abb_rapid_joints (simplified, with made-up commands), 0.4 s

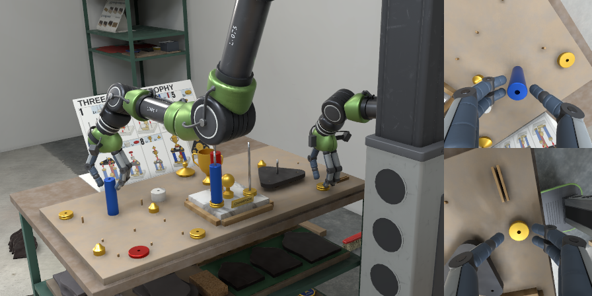R joints -9 -25 109 -16 -47 -154, 356 -201 50, -1 0 -100, -98 18 1, 45, tips 0 -32 145, 12 31 146, -12 31 147. L joints 9 14 80 -22 -60 -144, 600 338 109, 0 0 -100, 77 64 0, 38, tips 0 28 145, 12 -27 147, -12 -27 146. Torso joints 781. Base. Camera -659 840 638, 78 -54 -32, -58 -82 -4
T_ROB_R: MoveAbsJ [-8.7,-25.4,109.4,-16.5,-47.0,-153.6], v10, fine, tool0;
T_ROB_R: g_MoveTo 45.0;
T_ROB_R: Set_thumb [0.0,-31.6,145.0];
T_ROB_R: Set_index [11.5,30.6,146.2];
T_ROB_R: Set_middle [-11.5,30.6,146.5];
T_ROB_L: MoveAbsJ [8.8,13.6,80.3,-22.3,-60.0,-143.8], v10, fine, tool0;
T_ROB_L: g_MoveTo 37.9;
T_ROB_L: Set_thumb [0.0,27.9,145.1];
T_ROB_L: Set_index [11.5,-27.2,146.9];
T_ROB_L: Set_middle [-11.5,-27.1,146.1];
Set_torso [781.2];
Set_base [0.0,0.0,0.0];

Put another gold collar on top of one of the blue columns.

T_ROB_R: g_MoveTo 45.2;
T_ROB_R: Set_thumb [0.0,-31.7,145.0];
T_ROB_R: Set_index [11.5,30.1,146.0];
T_ROB_R: Set_middle [-11.5,30.7,146.5];
T_ROB_L: MoveAbsJ [8.8,13.6,79.5,-22.6,-59.2,-143.4], v20, fine, tool0;
T_ROB_L: Set_thumb [0.0,27.9,145.0];
T_ROB_L: Set_middle [-11.5,-27.2,146.0];
Set_base [0.0,-0.1,0.0];
